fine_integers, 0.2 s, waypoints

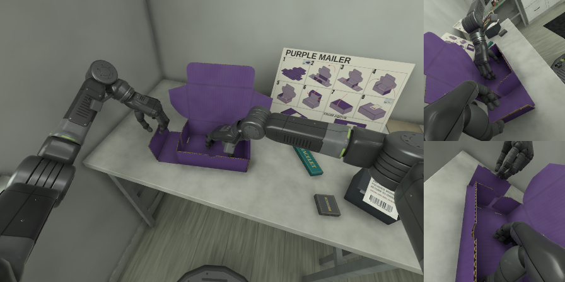R 530 1 17, 1 1 -100, 57 82 2, 80, tips 15 -1 125, 21 94 125, 3 94 125, -12 95 122, -27 95 107. L 559 229 94, 0 -5 -100, 1 100 -5, 25, tips 15 -27 124, 23 -67 125, 7 -67 125, -10 -40 66, -21 -39 60. Base. Head 3 44. Camera 109 5 545, 67 4 -74, 5 -100 0
53029,88,1709,9362,29900,236,8014,1489,-99,12472,2115,9403,12549,334,9426,12521,-1216,9509,12171,-2745,9470,10714,55946,22886,9361,83,31365,-829,2538,1506,-2665,12431,2337,-6711,12539,661,-6694,12536,-983,-4035,6603,-2146,-3931,5956,0,0,0,524,7680

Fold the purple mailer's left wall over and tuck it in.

53015,64,1105,9375,29861,461,6514,1610,799,12581,2111,9421,12547,448,9426,12522,-1213,9528,12170,-2766,9601,10694,56040,22936,7434,76,31361,-841,2539,1524,-2665,12432,2335,-6672,12536,588,-6703,12476,-984,-4035,6610,-2121,-3935,5966,1,6,2,527,7679
